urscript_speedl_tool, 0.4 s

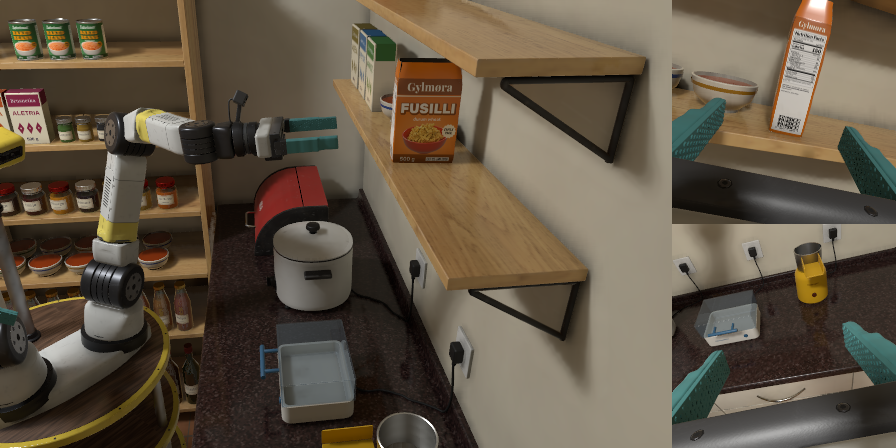R -535 585 690, 88 45 16, 18 -1 -98, 110. L -4 349 1043, 100 -9 2, 2 0 -100, 110. Camera 1917, 1 47 88, 100 -2 0

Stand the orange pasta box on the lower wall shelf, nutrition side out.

halt
